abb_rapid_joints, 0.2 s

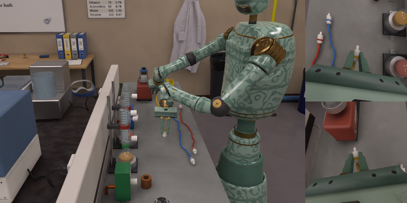R joints 55 33 -70 84 77 -134 -10, 508 -322 103, 14 -60 -79, -97 -24 0, 16. L joints 43 12 -50 79 73 -153 2, 485 203 80, 8 52 -85, 99 -15 0, 16. Torso joints 439. Base. Camera 601 1414 711, -4 -93 -36, -100 5 0
T_ROB_R: MoveAbsJ [55.4,32.8,-69.9,84.0,76.5,-133.7,-10.3], vmax, fine, tool0;
T_ROB_R: g_MoveTo 16.3;
T_ROB_L: MoveAbsJ [42.5,12.4,-50.2,79.2,73.0,-152.6,1.8], vmax, fine, tool0;
T_ROB_L: g_MoveTo 16.3;
Set_torso [439.4];
Set_base [0.0,0.0,0.0];

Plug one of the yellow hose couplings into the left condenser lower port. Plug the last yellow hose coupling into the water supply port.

T_ROB_R: MoveAbsJ [57.1,33.8,-70.7,92.2,79.8,-138.3,-11.4], vmax, fine, tool0;
T_ROB_R: g_MoveTo 0.3;
T_ROB_L: MoveAbsJ [42.5,16.1,-53.6,84.9,71.1,-147.9,-7.4], vmax, fine, tool0;
T_ROB_L: g_MoveTo 0.0;
Set_base [-0.1,0.3,0.0];
